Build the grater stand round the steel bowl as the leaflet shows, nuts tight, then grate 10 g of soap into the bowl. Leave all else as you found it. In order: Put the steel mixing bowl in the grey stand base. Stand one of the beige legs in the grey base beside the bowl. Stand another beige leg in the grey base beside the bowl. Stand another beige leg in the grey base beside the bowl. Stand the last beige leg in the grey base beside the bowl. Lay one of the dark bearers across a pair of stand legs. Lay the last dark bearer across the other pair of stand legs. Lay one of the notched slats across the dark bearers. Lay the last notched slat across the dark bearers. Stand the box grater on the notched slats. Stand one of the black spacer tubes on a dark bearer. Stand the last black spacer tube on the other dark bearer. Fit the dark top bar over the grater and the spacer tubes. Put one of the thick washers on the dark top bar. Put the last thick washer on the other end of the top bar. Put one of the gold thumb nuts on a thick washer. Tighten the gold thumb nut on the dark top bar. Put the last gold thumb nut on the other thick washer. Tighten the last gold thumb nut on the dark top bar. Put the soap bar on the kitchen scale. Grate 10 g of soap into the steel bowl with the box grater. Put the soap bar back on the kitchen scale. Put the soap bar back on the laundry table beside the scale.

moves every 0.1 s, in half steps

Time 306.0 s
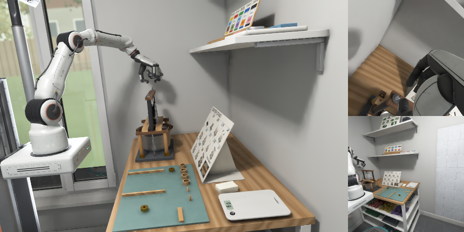C512 R462539669501600499600499501017t524539655i524594656m509562605r486557594l470555585e379474572

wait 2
Rt500499501i500502503m499500502
Rt501491511i498513514m499501517
Rt500472521i500531521m498513545
Rt500460519i504543515m497553564
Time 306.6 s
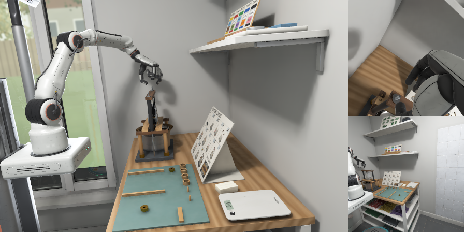C512 R462539669501600499600499501040t524527669i522612673m508563629r486557594l470555585e379474573

Rt499461507i510535504m500581549
Rt498476499i505518499m501567521
Rt498489498i506507499m503534502
Rt498494499m502511500
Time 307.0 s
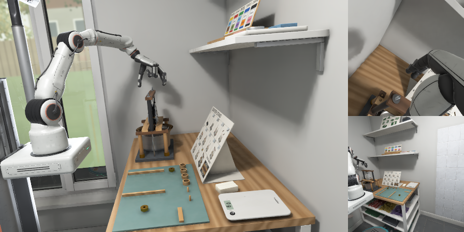C512 R462539669501600499600499501136t522487676i531648677m508646678r486557594l470555585e379474573

hold
Rm500501500
hold
R499498494t500505502i500495501m500495500
R503498489501498502500t500508502
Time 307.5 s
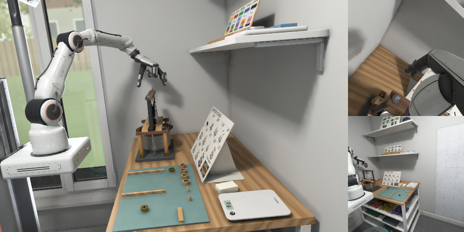C512 R462539669501600499600499501136t521485675i534644678m509648678r486557594l470555585e379474572

R507498484499494503500i500498500m500495500
R512498480497492504500i500504498m500496500
R515498478498492505500t500507500i500500498m500496500
R515496478500492504500i501501498m500495500
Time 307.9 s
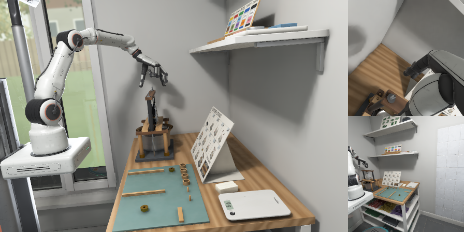C512 R465539666498600498600502506124t521494678i533637680m509641678r486557594l470555585e380473570

R514496476499492503500t500505499i501510498m500495500
R514498476497492504500t500500499i500511498m500495500
R512500477498492505500t500502500m500495500
R514498476500492504500t500503500m500495500
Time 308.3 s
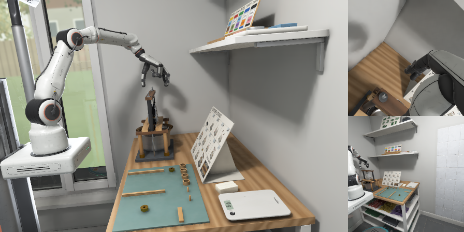C512 R468539661494600496599506513119t521499677i533643679m509635678r486557594l470555585e381471567

R512498477499492503500m500495500
R512498477499492503500t500503500m500495500
R513500479499492503500t500507500m500495500
R514500476499492503500t500503500m500495500
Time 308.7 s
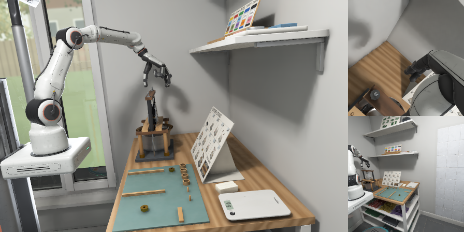C512 R471539656492600495598509519110t521504677i533642679m509628678r486557594l470555585e382470564

R512500477499492503500t500506500m500495500
R512500477501492502500t500502500m500495500
R512500477501492502500t500507500m500495500
R511500478499492503500t500507500m500495500
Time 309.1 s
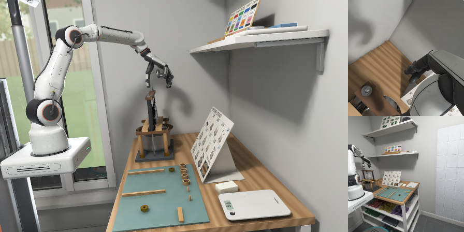C512 R474540652490599495596511525101t521510677i533642679m509622678r486557594l470555585e383469562

R511500478499492503500t500509500m500495500
R511502478499494503500t500501500m500495500
R512502477501494502500t500504500m500495500
R511504478501492502500t500501500m500495500
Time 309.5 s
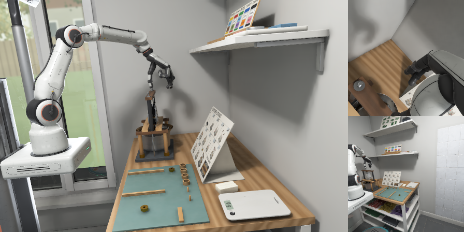C512 R477541647488599494594513530091t521516677i533642679m509615678r486557594l470555585e384469560

R510504476501492502500t500507500m500491500
R510502476499492503500t500509500m500488500
R514508467500488504500m500489500
R519516455500484504500t500508500m500495500
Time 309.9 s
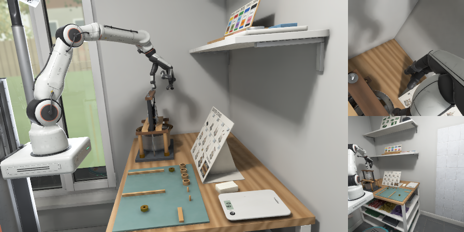C512 R479542642486599492591515538076t522525677i533642679m509602678r486557594l470555585e385468557

R524526441501478506500t500508500m500497500
R525534433501474506500t500499499i501503499m500498499
R524544427499474507500t500509498i500495501m500492498r500500497l501501498
R517546428501476506500t500502500i500500499m501500500r499500500l501500500
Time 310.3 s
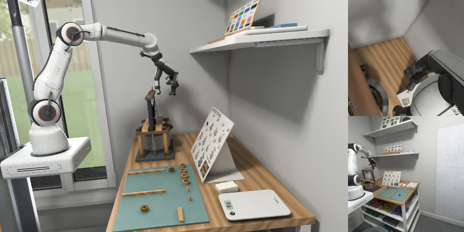C512 R484550628483598489582520554066t522531676i533638680m509597677r486557593l470555584e388468552

R515548428501474506500t500500501i500498498m500502501r500500501
R513548429501474506500t500499501i501501497l500500501
R510552428503476505500t500501500i501498497m500501500
R509552431504476503500i501494499
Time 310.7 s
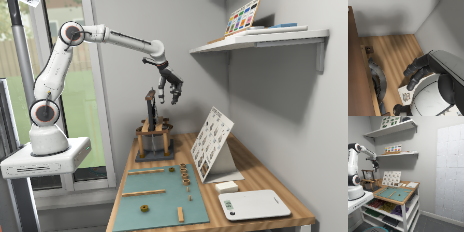C512 R487561613481597487569523569063t522533677i534635678m509599678r486557594l470555585e391468547

R507554430503476501500i500489500
R505554431502478503500i500487500
R504556429502478503500i500488500
R505554431503478501500i500488500
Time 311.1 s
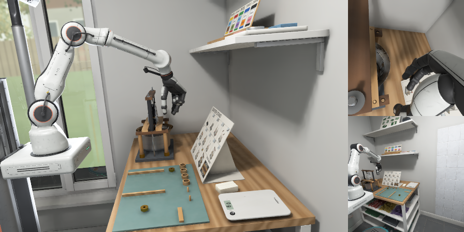C512 R489574598481597486555522580055t522534677i534620678m509599678r486557594l470556585e395469543

R503554432504478500500i500488500
R501556428504476500500i500488500
R499558429506476499500t500498500i500488500
R498558430506478499500t500510498i499497500m500495499r500500498l500500499
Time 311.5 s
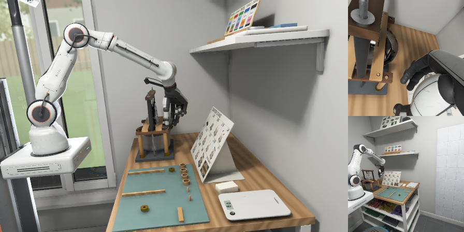C512 R489586584484598487540519590047t522533677i534604678m509599678r486557594l470556585e401471539

R498558430506478499500t501523495i499494499m500490497r500500496l501500496
R497560429508476498500t500499500i500498500m500501500r500500501l501500500
R496562431507478496500t499489502i501497500r500500502
R496562431509478495500m500506502l500500502
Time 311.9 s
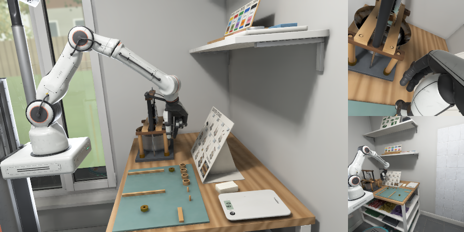C512 R489600569488599490524513596039t522538676i534600678m509597677r486557593l470555584e408475533

R494564432509476495500t500495501
R493564435509476492500
R493564442509478492500
R491560448509480492500
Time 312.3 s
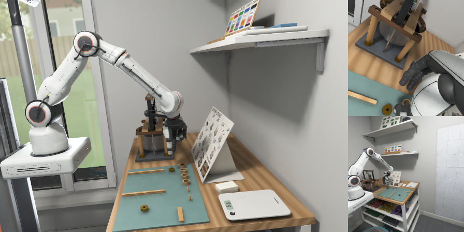C512 R488614555494600496507504600044t521533677i534599678m509599678r486557594l470555584e416482526

R493552463508484493500
R495540480504490495500
R497524495
R498508501
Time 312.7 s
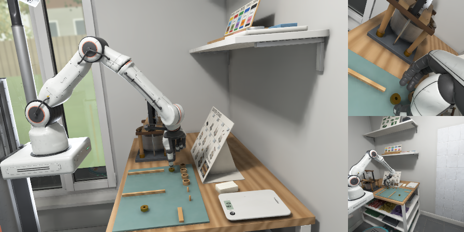C512 R487624551497600501499499600044t521533677i534599678m509599678r486557594l470555584e421487523

R498500501
hold
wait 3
R498498501
hold
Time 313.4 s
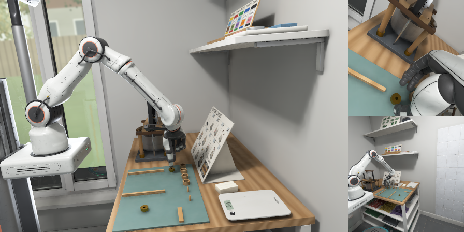C512 R487624551497600500499500600044t521533677i534599678m509599678r486557594l470555584e421487523

hold
hold
R497508499t500503500m500499500
R497520499t500508499i499497500m500497499r500500498l500500499
R497532499t500503500i499499500m500499500r499500500l501500500
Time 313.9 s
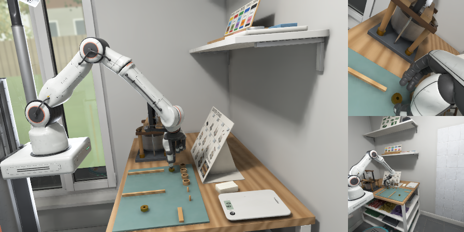C512 R487626551497600500499500600040t521537677i534598678m509598678r486557593l470555584e422488523

R499536498t500499500i500499500r500500501l500500501
R499534498r500500501l500500501
R500524500
R497512499
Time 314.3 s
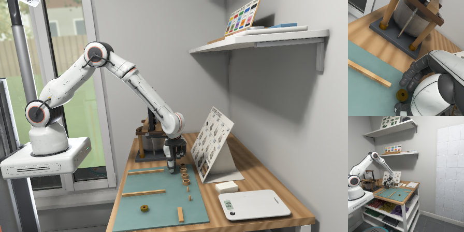C512 R487633551497600500499500600040t521536677i534597678m509598678r486557594l469555585e425492523

hold
hold
Rt500503500i500498500m500497500
Rt500505500i500496500m500495500
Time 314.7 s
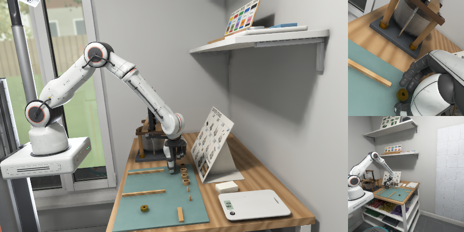C512 R487633551497600500499500600039t521536677i534597678m509597678r486557594l469555585e425492523

Ri500496500m500495500
Rt500505500i500495500m500495500
Rt500505500i500496500m500495500
Rt500506500i500495500m500495500
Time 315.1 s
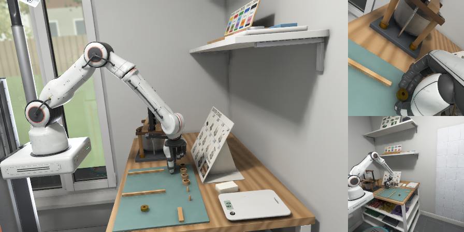C512 R487633551497600500499500600028t522540677i534590678m509589678r486557594l469555585e425492523

Rt500506500i500495500m500495500
Rt500507499i500495500m500495500
Rt500503499i500499500m500495500
Rt500507498i499498499m500498499l501500499
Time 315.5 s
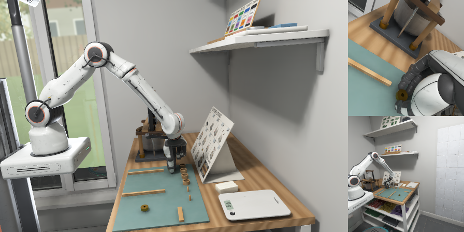C512 R487633551497600500499500600023t522542677i534587678m509585679r486557594l469555585e425492523

Rt500513497i499496499m500497498r500501496l501501497
Rt501518495i499493498m499495497r500500496l501501496
Rt501518495m499494497r500500496l501501496
Ri499492498m500493497r500500496l501501496
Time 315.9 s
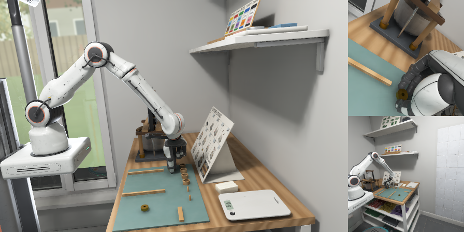C512 R487633551497600500499500600020t521545677i534587678m508585678r486557589l470557580e425492523

Rm500493497r500500496
Rt501516496i498492497r500501496l500501497
Rr500501496l500501497
R497500499
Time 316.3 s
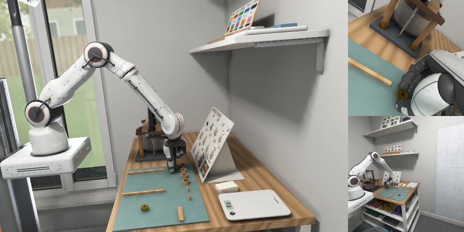C512 R487633551497600500499500600020t521545677i533587678m509585678r486558584l470558576e425492523

R497488499r500501496l500501497
R497470504
R499446514501498502500t501511497i499494498m500495498r499501497l500501497
R500430530r499502498
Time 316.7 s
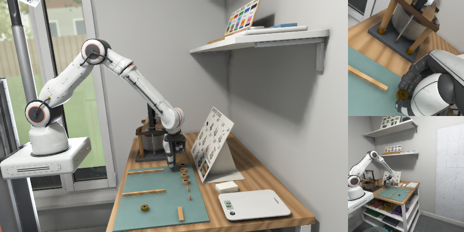C512 R487626553497600500498500600021t522544677i533587678m509585678r486559580l469559573e423489524

R504422548501496502500t501513497i499493498m500494498
R501418564499492503500t501515496i499492498r500502499
R502418572499492503500t501516496m500493497
R500420578501494502500
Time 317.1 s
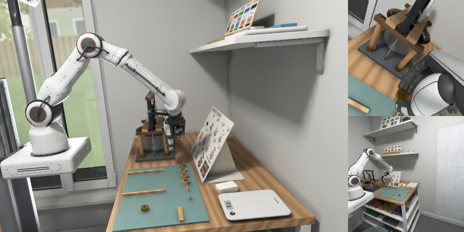C512 R488608567496600499494500600020t522545677i534587678m509585678r486561579l469560572e416482530

R500422578501494502500
R497424577501494502500
R496426578501494502500
R492426580501494502500
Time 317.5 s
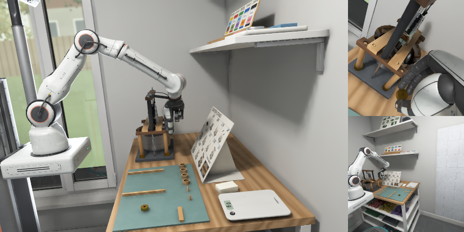C512 R488592584495600499489501599020t522545677i534587678m509585678r486561579l469560572e411478537

R490428581503494501500
R490428581503494501500
R489428582
R488430580501496502500
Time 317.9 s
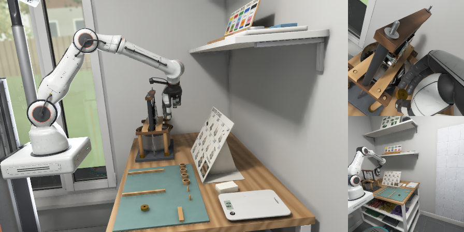C512 R486577603494600499485501599020t522545677i534587678m509585678r486561579l469560572e407476543

R485430579503494501500
R484430582502494499500
R483432580502496499500
R479430581503496498500
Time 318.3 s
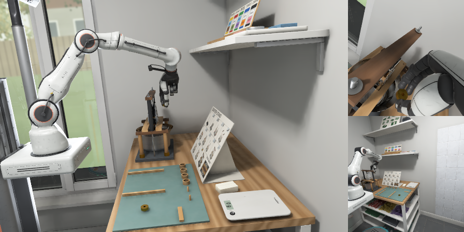C512 R484562621495600499481500598020t522545677i534587678m509585678r486561579l469560572e405476549

R478432579503496498500
R476434580502496499500
R474436581502496499500
R470438581503496498500
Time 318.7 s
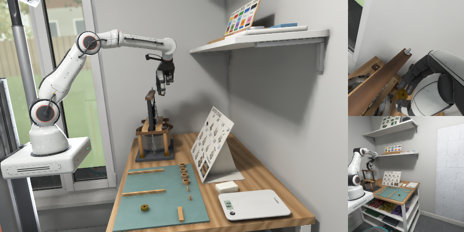C512 R480550637496600499479500598020t522545677i534587678m509585678r486561579l469560572e404478556

R461440581503496498500
R455446580502496499500
R451450585502496499500
R450456583501494497500
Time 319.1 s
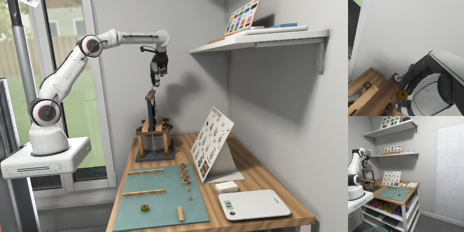C512 R470537658497600499475500597020t522545677i534587678m509585678r486561579l469560572e403481564

R451468576
R455480564501496497500
R474502535
R491518509
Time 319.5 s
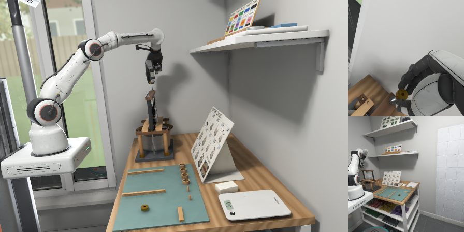C512 R463535670499600498472502596020t522545677i534587678m509585678r486561579l469560572e402485571

R498516497
hold
hold
R498498497
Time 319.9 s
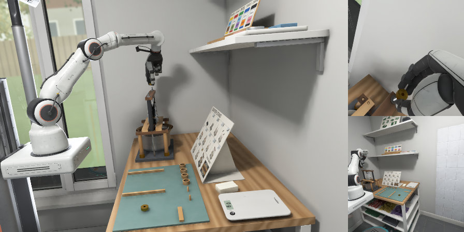C512 R463537670498600499473501596020t522545677i534587678m509585678r486561579l469560572e402484571

hold
R499504498
R497510499
R496512497
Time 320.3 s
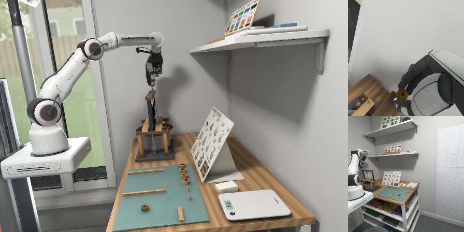C512 R463539670498600499473501596020t522545677i534587678m509585678r486561579l469560572e402484571

R498508497
R501502497t501511497i499493498m499495498
R502502499
R500502500t501513497i499492498m499494498
